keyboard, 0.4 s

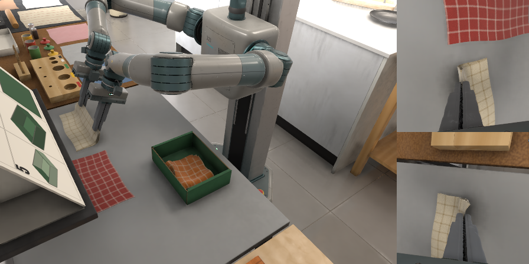R -441 718 1033, -36 90 -23, 76 43 49, 2. L -345 719 882, -37 90 -23, -76 -43 -49, 2. Base. Camera 1549, 3 64 77, 100 -4 0

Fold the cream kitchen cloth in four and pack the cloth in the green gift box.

R> d19 f16 w12 k3 j4 x2 L> d19 f18 w12 k3 j4 x2
